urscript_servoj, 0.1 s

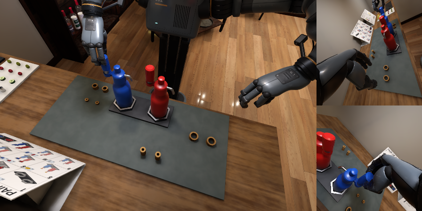R joints 121 94 -106 137 83 -57 58, 511 -168 305, 0 -1 -100, 97 24 -1, 24, tips 16 27 123, 25 67 124, 6 66 124, -14 43 56. L joints 85 101 -71 98 133 -71 -44, 539 368 308, 0 0 -100, -51 86 0, 48, tips 17 -15 124, 26 -79 124, 6 -79 125, -13 -40 66. Torso joints 719. Base. Camera 910 147 704, -54 -13 -83, -28 96 4
servoj([2.1205, 1.6349, -1.8452, 2.3897, 1.4527, -0.9997, 1.0062]) # right
rq_move(192) # right
set_thumb([0.016, 0.027, 0.123]) # right
set_index([0.025, 0.067, 0.124]) # right
set_middle([0.006, 0.066, 0.124]) # right
set_ring([-0.014, 0.043, 0.056]) # right
servoj([1.4772, 1.7611, -1.2460, 1.7088, 2.3244, -1.2370, -0.7724]) # left
rq_move(129) # left
set_thumb([0.017, -0.015, 0.124]) # left
set_index([0.026, -0.079, 0.124]) # left
set_middle([0.006, -0.079, 0.125]) # left
set_ring([-0.013, -0.040, 0.066]) # left
set_torso([0.719])
set_base([0.000, 0.000, 0.0000])

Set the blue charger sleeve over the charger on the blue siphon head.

servoj([2.1655, 1.5079, -1.8743, 2.3941, 1.3563, -1.2457, 1.5338]) # right
rq_move(231) # right
set_thumb([0.019, 0.050, 0.115]) # right
set_index([0.024, 0.057, 0.121]) # right
set_middle([0.006, 0.055, 0.120]) # right
set_ring([-0.013, 0.043, 0.056]) # right
servoj([1.4751, 1.7596, -1.2473, 1.7072, 2.3244, -1.2349, -0.7749]) # left
rq_move(130) # left
set_thumb([0.017, -0.015, 0.123]) # left
set_ring([-0.013, -0.040, 0.067]) # left
set_torso([0.721])
set_base([0.000, 0.000, -0.0004])
